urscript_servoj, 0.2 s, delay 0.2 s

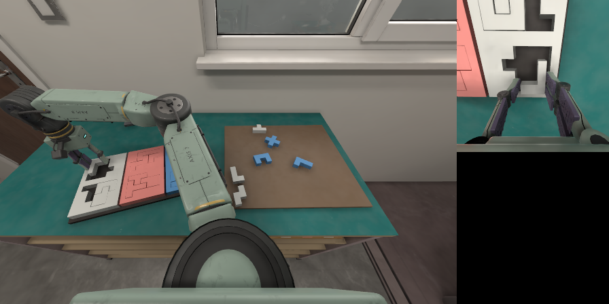R joints -18 99 -88 75 -82 94 -104, 574 501 55, 1 0 -100, -28 96 0, 46. Torso joints 593. Base. Head 0 50. Camera 233 0 518, 64 0 -77, 0 -100 0
servoj([-0.3063, 1.7341, -1.5431, 1.3040, -1.4274, 1.6392, -1.8072])
rq_move(156)
set_torso([0.593])
set_base([0.000, 0.000, 0.0000])
set_head([0.0006, 0.8749])

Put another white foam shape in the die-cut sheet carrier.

servoj([-0.3129, 1.7274, -1.5488, 1.2958, -1.4319, 1.6339, -1.8089])
rq_move(101)
set_base([0.000, 0.000, 0.0002])
set_head([0.0031, 0.8734])
